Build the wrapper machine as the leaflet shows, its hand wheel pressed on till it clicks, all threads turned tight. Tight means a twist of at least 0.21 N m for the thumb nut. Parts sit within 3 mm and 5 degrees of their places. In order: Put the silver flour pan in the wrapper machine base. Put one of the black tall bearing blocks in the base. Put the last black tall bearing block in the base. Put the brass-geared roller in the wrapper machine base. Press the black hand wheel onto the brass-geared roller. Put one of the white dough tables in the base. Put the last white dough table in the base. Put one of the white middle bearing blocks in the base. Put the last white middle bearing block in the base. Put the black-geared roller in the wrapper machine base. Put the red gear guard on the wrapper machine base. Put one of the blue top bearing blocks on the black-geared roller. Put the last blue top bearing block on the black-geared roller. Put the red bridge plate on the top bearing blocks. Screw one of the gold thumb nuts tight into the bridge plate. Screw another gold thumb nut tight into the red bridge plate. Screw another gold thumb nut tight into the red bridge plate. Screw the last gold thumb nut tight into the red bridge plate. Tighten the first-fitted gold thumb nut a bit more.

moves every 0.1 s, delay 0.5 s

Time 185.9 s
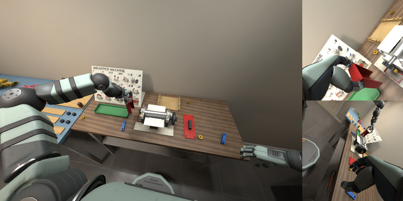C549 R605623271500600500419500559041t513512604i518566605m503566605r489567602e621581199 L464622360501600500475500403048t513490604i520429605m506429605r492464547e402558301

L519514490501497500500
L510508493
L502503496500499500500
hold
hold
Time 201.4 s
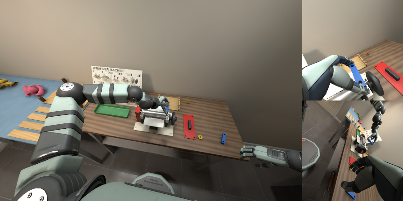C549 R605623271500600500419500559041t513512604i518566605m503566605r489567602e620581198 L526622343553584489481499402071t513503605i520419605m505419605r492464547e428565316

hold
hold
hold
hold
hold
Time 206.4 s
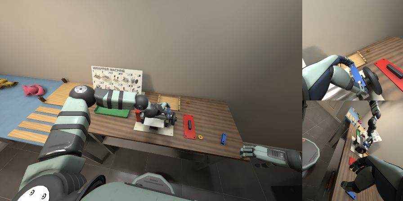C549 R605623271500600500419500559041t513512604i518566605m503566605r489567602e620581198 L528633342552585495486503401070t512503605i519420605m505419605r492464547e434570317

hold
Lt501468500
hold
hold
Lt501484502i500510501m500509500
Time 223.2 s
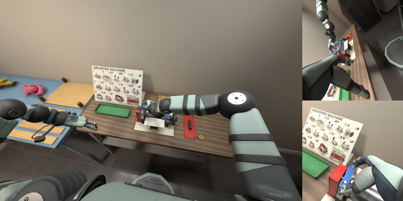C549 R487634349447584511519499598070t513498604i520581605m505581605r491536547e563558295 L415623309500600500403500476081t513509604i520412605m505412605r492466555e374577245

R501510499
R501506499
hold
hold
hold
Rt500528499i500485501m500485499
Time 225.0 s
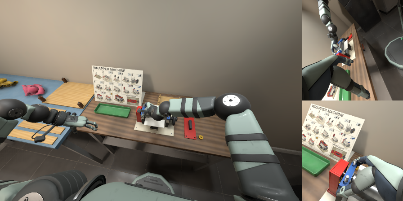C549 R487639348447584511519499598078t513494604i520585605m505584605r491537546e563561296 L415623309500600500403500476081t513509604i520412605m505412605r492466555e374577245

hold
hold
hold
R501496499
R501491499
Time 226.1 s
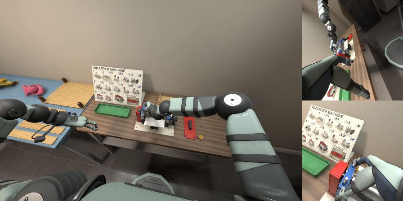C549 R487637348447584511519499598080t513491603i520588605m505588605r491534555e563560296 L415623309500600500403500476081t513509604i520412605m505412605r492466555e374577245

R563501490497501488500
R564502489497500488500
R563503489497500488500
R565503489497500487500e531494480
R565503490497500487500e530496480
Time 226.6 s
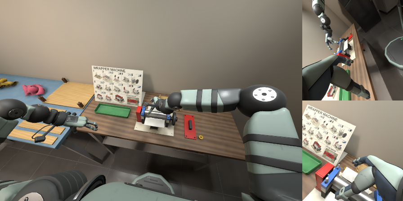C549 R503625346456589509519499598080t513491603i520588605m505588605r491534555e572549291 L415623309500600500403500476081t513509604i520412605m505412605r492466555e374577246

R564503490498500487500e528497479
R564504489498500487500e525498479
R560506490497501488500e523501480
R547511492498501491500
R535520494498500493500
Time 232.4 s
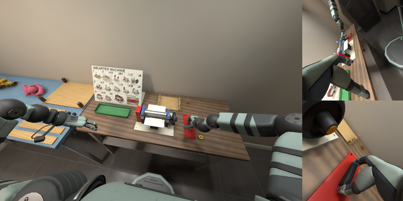C549 R570664335499600500519500598067t513501604i520580605m505581605r491534555e602564278 L415623309500600500403500476081t513509604i520412605m505412605r492466555e374577246

R501499499i499479500r500500498
R501496499r500500498
R501489499500500500500r500500498
R501480499
R500468498t502537493r500500498
R500457498
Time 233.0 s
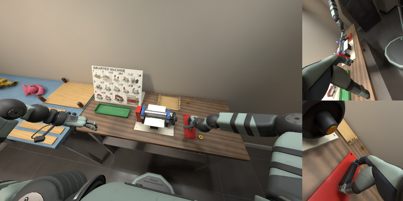C549 R570664335499600500519500598064t513503605i520579605m505580605r491534553e602564278 L415623309500600500403500476081t513509604i520412605m505412605r492466555e374577246

R500450499
R500447499r500501498e503471484
R500447499
R498450499500498500500
R488458501500491500500
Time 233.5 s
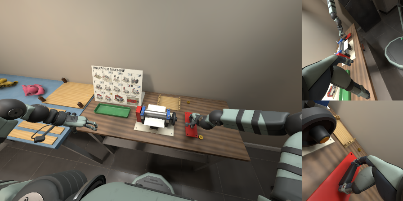C549 R570654335499600500519501598064t513503605i520580605m505580605r491534550e602558276 L415623309500600500403500476081t513509604i520412605m505412605r492466555e374577245

R476468502500482500500m500482498r500501499
R461482505500472500500
R450492508500464500500
R442498509500458500500e486507520
R439499509500456500500e481509525
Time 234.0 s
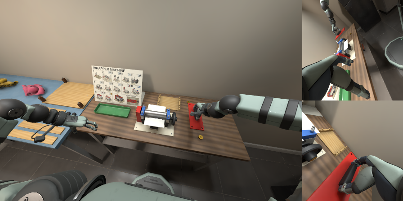C549 R569630335499600500517500598064t513503605i520580605m505580605r491535548e604543268 L415623309500600500403500476081t513509604i520412605m505412605r492466555e374577246

R441499508501457500500
R440499508501457500500
R441499507501458500500
R444499507501460501500
R455498505501468501500
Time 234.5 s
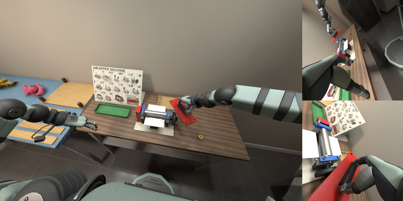C549 R544621339499600499457501590064t513503605i520580605m506580605r491536547e599540270 L415623309500600500403500476081t513509604i520412605m505412605r492466555e374577246

R470498503500477501500
R485499500500487500500
R496499499
hold
hold
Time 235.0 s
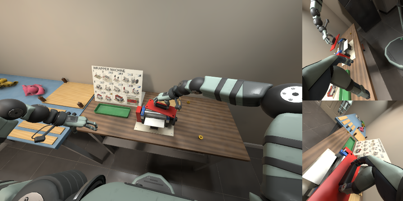C549 R514621344500600500406500535064t513503605i520580605m506580605r491536547e581544285 L415623309500600500403500476081t513509604i520412605m505412605r492466555e374577245

hold
hold
hold
hold
hold
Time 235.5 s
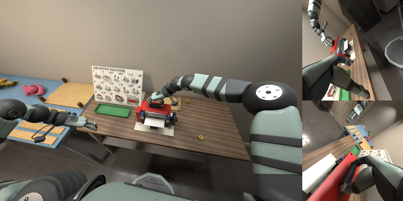C549 R508621345500600500402500519064t513503605i520580605m506580605r491536547e572545290 L415623309499600500403500476081t513509604i520412605m505412605r492466555e374577245

R501500498
R502502497500499500500
R502505496
R502506496500499500500
R502504497
R502501498
hold
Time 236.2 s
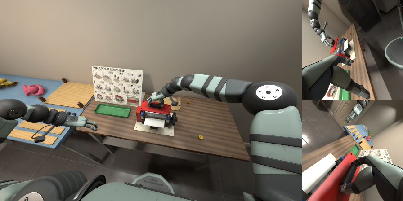C549 R508621345500600500402500520064t513503605i520580605m506580605r491536547e572546290 L415623309500600500403500476081t513509604i520412605m505412605r492466555e374577245

R501499498
hold
hold
R501500498499500500500
R502501498
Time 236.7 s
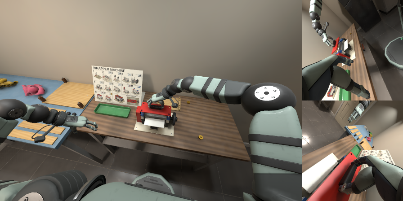C549 R508624344500600500402500518064t513503605i520580605m506580605r491536547e572547290 L415623309500600500403500476081t513509604i520412605m505412605r492466555e374577245

R502504498
R501506499
R501505499
R501503498
R501501498t504537493i498478500
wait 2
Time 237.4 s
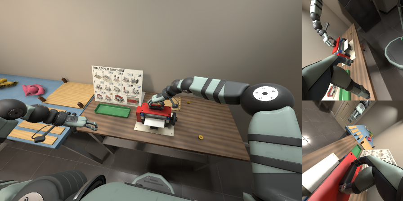C549 R508625344500600499402500518064t513503605i520580605m506580605r491536547e572547290 L415623309500600500403500476081t513509604i520412605m505412605r492466555e374577245

hold
R500500498
R501503499
R501506499499500500500
R501508498
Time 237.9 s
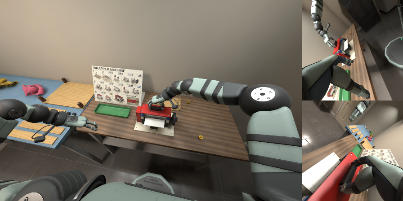C549 R508627344500600499402500518064t513503605i520579605m505580605r491536547e572548290 L415623309500600500403500476081t513509604i520412605m505412605r492466555e374577245

R501508498
R501507498
R501506498499500500500
R502505498
hold
hold
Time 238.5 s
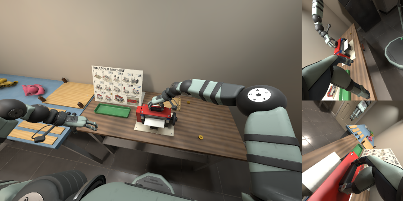C549 R508630344500600498402500518064t513503605i519579605m505580605r491536547e572550291 L415623309500600500403500476081t513509604i520412605m505412605r492466555e374577245

R502505498
R502506498
R502507498
R502509498
hold
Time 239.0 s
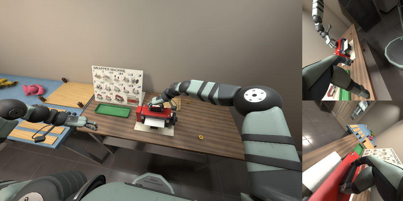C549 R508631345501600497402502518064t513503605i519579605m505579605r491536547e571551292 L415623309500600500403500476081t513509604i520412605m505412605r492466555e374577246

R503509498
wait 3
R502508498
R502506499
R502503499
R501500499500500500500
R501500499
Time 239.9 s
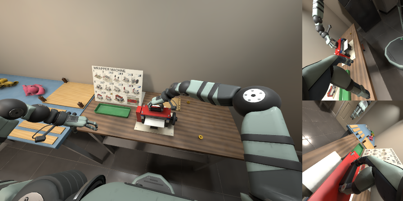C549 R508631345501600498402501518064t513503604i519579605m505579605r491536547e571551293 L415623309500600500403500476081t513509604i520412605m505412605r492466555e374577246

R501500499
R501501498
R501503498
R501504498t502538493i499479499
hold
R501505499
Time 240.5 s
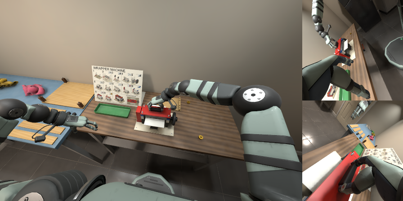C549 R508631345502600497402502518064t514503605i519579605m505579605r491536547e570550292 L415623309500600500403500476081t513509604i520412605m505412605r492466555e374577246

hold
hold
R501503498
R501502498
R501500499500499500500
R501498499
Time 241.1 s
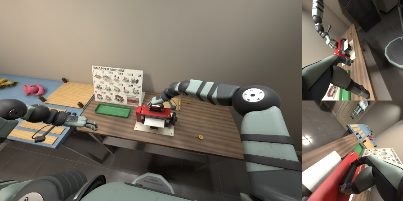C549 R508631345502600497402502518064t514502604i520579605m505579605r491536547e570551293 L415623309500600500403500476081t513509604i520412605m505412605r492466555e374577246

R501497498
R501497498500500501500
hold
Rt501538493i499480500
hold
hold
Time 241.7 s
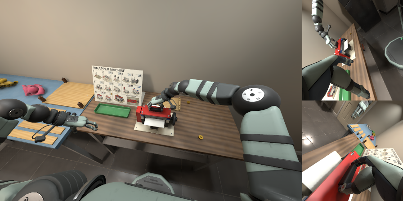C549 R508631345503600497402503517064t514502605i520579605m505579605r491536547e569550292 L415623309500600500403500476081t513509604i520412605m505412605r492466555e374577246

R500499499
R500499499500499500500
R500500499
R501500500500499500500
R501500500
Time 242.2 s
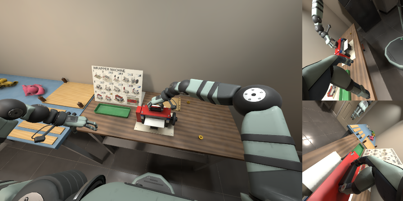C549 R508630345502600497401502517064t513503604i520579605m505579605r491536547e570550292 L415623309500600500403500476081t513509604i520412605m505412605r492466555e374577245

hold
R501501499
R501502499
R501503498e502508502
Re502508502
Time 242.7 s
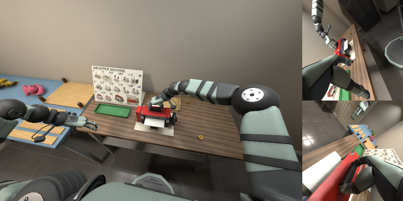C549 R508630345502600497401503516064t513503605i520579605m505579605r491536547e569550292 L415623309500600500403500476081t513509604i520412605m505412605r492466555e374577245

hold
hold
R501503498
hold
hold
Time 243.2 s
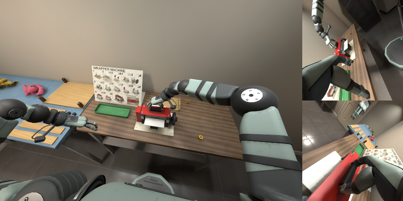C549 R508631345502600497401503516064t514502604i520579605m505579605r491536547e569551293 L415623309500600500403500476081t513509604i520412605m505412605r492466555e374577246

R501501498
R501499498
R501498498500500501500t500538493
R501497498
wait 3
R501498499500500500500
R501497498
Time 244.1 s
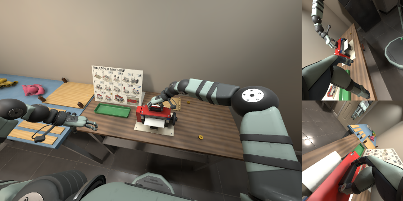C549 R508630345502600497401503516064t513502604i520579605m505579605r491536547e570551292 L415623309500600500403500476081t513509604i520412605m505412605r492466555e374577245

hold
hold
hold
R501501499
R501502499
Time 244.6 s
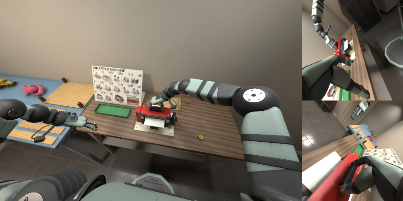C549 R508630345502600497401502516064t513503604i520579605m505579605r491536547e570551292 L415623309500600500403500476081t513509604i520412605m505412605r492466555e374577245

R501503498
R501502498
R501502498
hold
R501502498500501501500
hold
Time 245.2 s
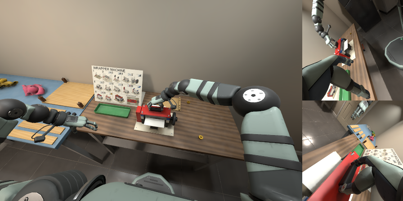C549 R508630345502600497401502517064t513503604i520579605m505579605r491536547e570551292 L415623309500600500403500476081t513509604i520412605m505412605r492466555e374577245

hold
R502502498
R502502497
hold
R502502498
R502503498500499502500
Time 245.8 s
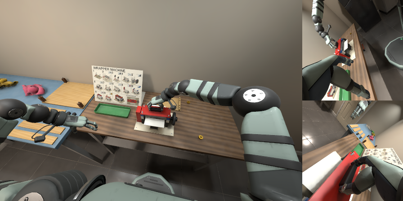C549 R508631345502600497402502518064t512503604i520579605m505579605r491536547e570551292 L415623309500600500403500476081t513509604i520412605m505412605r492466555e374577246

hold
R502503499
Rt503537493
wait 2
R502503498
R502502497
R502501497500501501500
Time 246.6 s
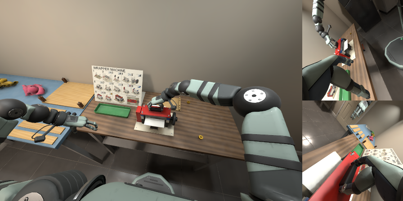C549 R508631345501600497402501517064t512503604i519579605m505579605r491536547e571552292 L415623309500600500403500476081t513509604i520412605m505412605r492466555e374577246

hold
hold
R501501496500501501500
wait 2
R501500497500500501500
hold
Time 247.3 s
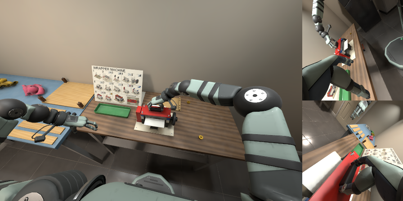C549 R508630345501600497402502518064t512503604i520579605m505579605r491536547e571551292 L415623309500600500403500476081t513509604i520412605m505412605r492466555e374577245

hold
R500500498500499500500t505537493
R501501499500498500500
hold
hold
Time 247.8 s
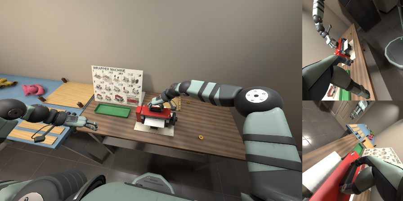C549 R508631344500600497402501519064t512503604i519579605m505579605r491536547e572551292 L415623308500600500403500476081t513509604i520412605m505412605r492466555e374577245

hold
R501500498500500500500t501520499i499490501m500491500
Rt499500500i500499500m500499500
Rt500499500i500501500m500501500
hold
Rt501500500i500501500m500501500
Ri500501500m500501500
Rt501496500i500505500m500505500
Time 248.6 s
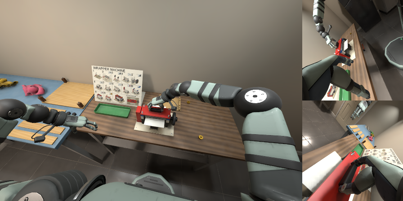C549 R508631344500600497402500518064t513502604i519579605m505579605r491536547e572552292 L415623309500600500403500476081t513509604i520412605m505412605r492466555e374577245

Rt500490499i500507500m500508500r500499504
Rt500493500i500505500m500506500r500498505
Rt500497500i500501500m500502500r500498506
Rt500501501i500498501m500499500r500499504
Ri500497501m500498500r500500503
Rm500497500r500500502
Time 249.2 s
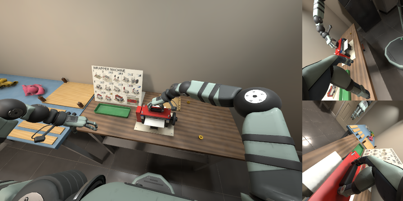C549 R508632344500600497402500517074t513497604i519585605m505584605r491536547e572552292 L415623309500600500403500476081t513509604i520412605m505412605r492466555e374577245

Rt500501500i501498500m500498500
hold
R501498499 L500500500500499500500t500495500i500504500m500504500
R501496499i500501500 L497502502500497500500t500491500i500507500m500507500
R501487499 L489507510500492500500t500489500i500509500m500510500e500493500
R501476498 L478514520500484500500t500489500i500510500m500511500
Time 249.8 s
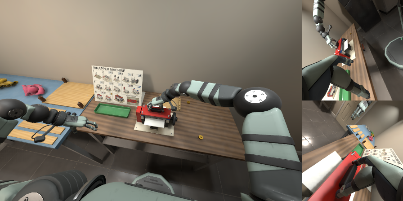C549 R508632344500600497402500517080t513493604i519586605m505587605r491534554e572552292 L415623309500600500403500476081t513509604i520412605m505412605r492466555e374577245

R506469494500501500500 L469520529501477500500t500489500i500510500m500511500
R514471488500502500500 L463525536501472500500t500495500i500511500m500511500
R527478480500503500500 L460527539501470501500t500496500i500505500m500505500
R540490472500505500500 L459527540500469501500t500496500i500504500m500505500
R548498466500506500500 L459527540501468501500t500492500i499503500
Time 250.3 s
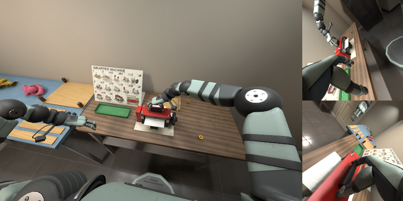C549 R508630344500600497402500518079t513493604i520585605m505585605r491534555e572551292 L413624311500600500405500470068t513500604i520420605m505419605r492466555e374576245

R551502463501506500500 L459528540501468501500t500499500i500501500m500501500
R551503462501506500500e545499462 L459527539501469500500t500497500i500502500m500502500
R551503462500506500500e543503459 L459526539501469500500t500501500i501500500m500501500
R552503462499507500500e540504455 L464523535501473501500
R552503463500507499500e537506451 L474517526501480501500
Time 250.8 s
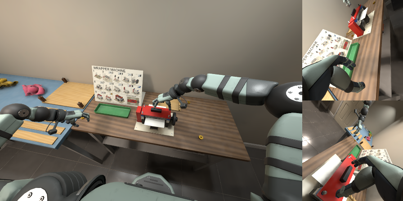C549 R519618337500600497403501522079t513493604i520585606m505585605r491534555e584541283 L394638330500600499430500428046t513490604i520432605m505432605r492466555e375576250

R552503462500506499500 L485510515501487501500
R552502461500506500500 L494503506i499500500
R552502461500507500500 L499499501501498500500
R552503461499507499500e524536441
R551503462499506499500e520558445 L501499499
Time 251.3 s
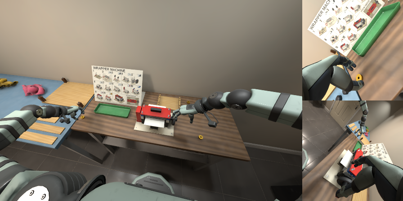C549 R545619317499600498406500534079t513493604i520585606m505585605r491534555e607540260 L372652352500600499478500402040t513487604i520434605m505434605r492466555e377576265

R550503463499506500500
R546503466499506500500e503568464
R536502473499504500500e496544477
R530502477499504499500e496523482
R526500481499504499500e496512485
